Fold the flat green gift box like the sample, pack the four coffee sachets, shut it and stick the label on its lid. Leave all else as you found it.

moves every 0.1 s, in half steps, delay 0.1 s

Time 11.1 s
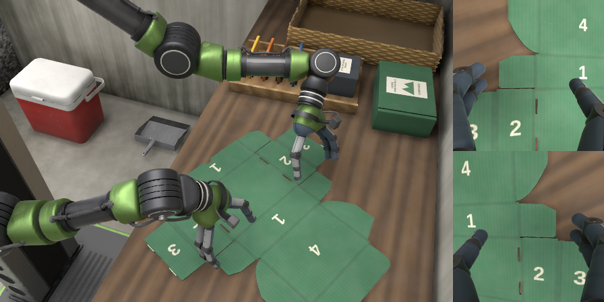C548 R502693366536593488434516427110t500436645i512563647m488563647e386666358 L553693418520587455424485437110t500564646i512437647m488437647e469638458

R499556504 L497558493
R498570513 L489570495500502500500
R499558519500502500500 L481560497
R496538524 L474538502
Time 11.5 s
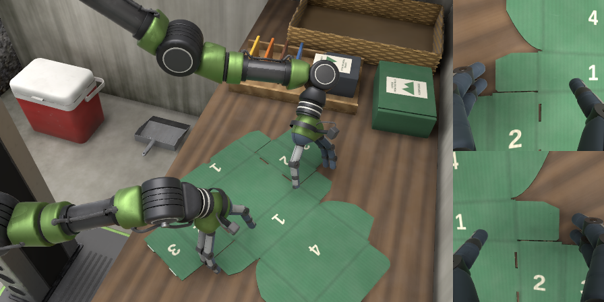C548 R502703368535593488433516427110t500436645i512563647m488563647e384667358 L552703417519587455423484438110t500564646i512437647m488437647e471636458

R493520524 L471520504
R487508520500498500500 L466506511500496500500
R478506514500494500500m500499500 L458504515502494501500
R474504509500490500500 L455504520501490503500
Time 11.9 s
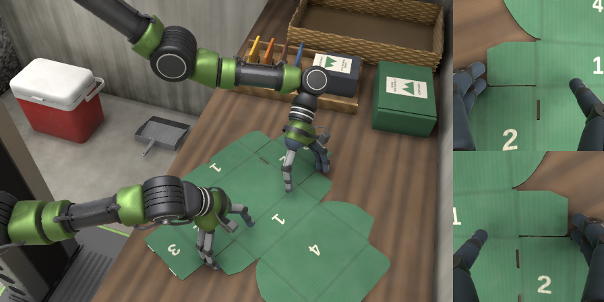C548 R501705371535593487434515427110t500436645i512563647m488564646e383667359 L548705419521587455424486437111t500564646i512437647m488436646e465643459

R469504506501488498500 L451502522502488504500
R468504505503488499500 L445502523501486506500m500502501
R465504505503486499500 L439502526501486506500m500503501
R462504506503486499500 L435502528501484506500
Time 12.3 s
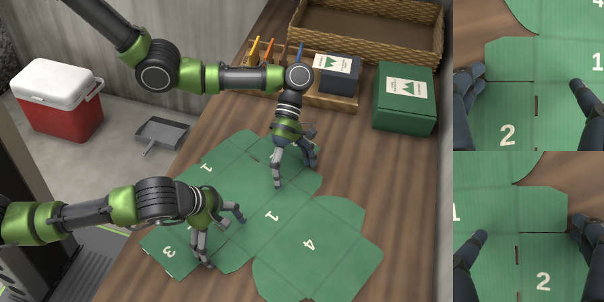C548 R497705372536593489438515423109t500436645i512563647m488562647e380668359 L541705422522588458428486432111t500564646i512437647m488435646e456650460

R461504508503484499500 L432502529503484507500m500504501
R459504506503484499500 L429502529503482507500m500504501
R458504508502484501500 L428502531502482508500m500504501
R458504508502484501500m500502500 L425502532500482507500m500504501
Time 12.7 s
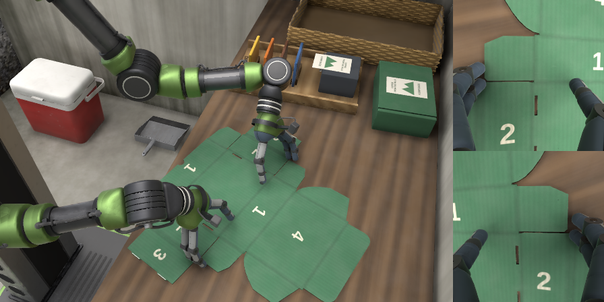C548 R491705374537593493446516417109t500436645i512563647m488562647e376668358 L530705427524589462435486425110t500564646i512437647m488436646e443658461

R457504510503482499500 L424502533500482507500m500504501
R457504510503482499500 L423504532501482506500
R459504511503482499500 L423504532503482507500
R459504511502484501500 L424504531502482508500
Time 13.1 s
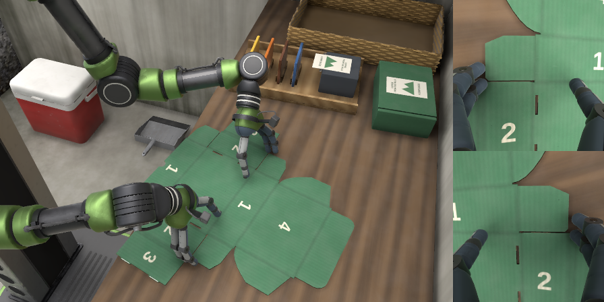C548 R484705376538593497456515412109t500436645i512563647m488563647e370669358 L517705433526590466444485418109t500564646i512437647m488438647e426665463

R461504512503484499500 L425504529502482508500
R461504512503484499500m500501500 L428504528500482507500
R462504513503486499500 L432504526500484507500m500501500
R465504513502486501500 L435504524500484507500
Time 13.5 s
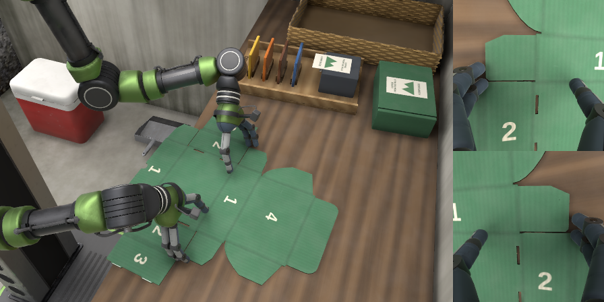C548 R478705378538593501464515408110t500436645i512563647m488564646e365669357 L505705438527592470453485413109t500564646i512437647m488439647e414668463

R468504512502488501500 L441504523500486507500
R472504510503488499500 L448504520499488504500m500500501
R474504509503490499500 L454504517499490504500
Rm500499501 L468504512m500499501
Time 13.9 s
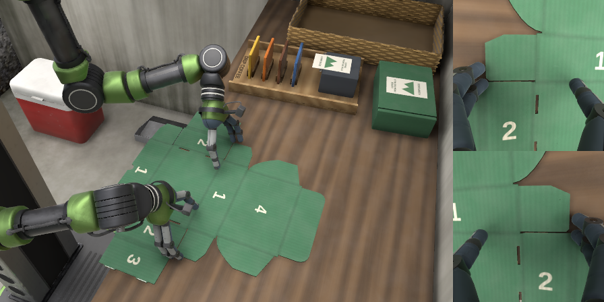C548 R474705379538593503470515406110t500436645i512563647m488564646e363669357 L498705441527592472458485410109t500564646i512437647m488439647e406669462

R489500502 L481500507498494503500m500499500
R497486498 L497486505m500498500
R505470489503498499500t500498500i500502499m500501500 L503472502
R522468467500490490500i500502500 L493472493503500499500m500498499
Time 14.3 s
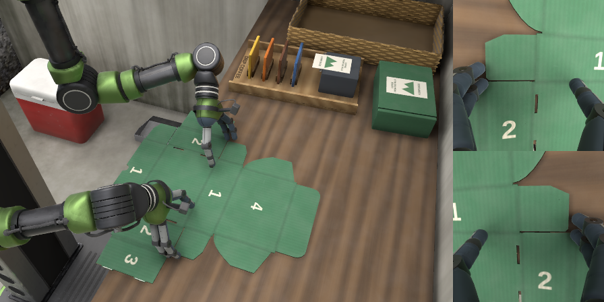C548 R473704379537593504473516405110t500436645i512563647m488564647e362669357 L495703443526592473461484409110t500564646i512437647m488438647e403669462

R537480445495478479500t500496500i500503500m500503500 L473484482507500497500
R545494429493472471500 L459498475508500496500
R549500424494468467500t500497500i500503500m500504500 L453504473508500496500
R550500423492468466500t500498500 L451504472509502494500
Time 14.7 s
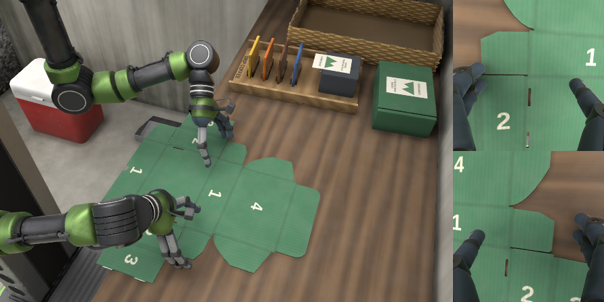C548 R479701371547588507486515402117t500432645i512566647m488567647e365669357 L491702440528593476461488409110t500564646i512437647m488437646e400669462

R549502424492468466500t500497500i500504500m500503500 L451504472509502494500
R550504423493470464500 L453504473509502494500
R550506423493470464500t500496500i500503500m500503500 L452506475509500494500
R551508421493470464500i500502500 L452506475509500494500
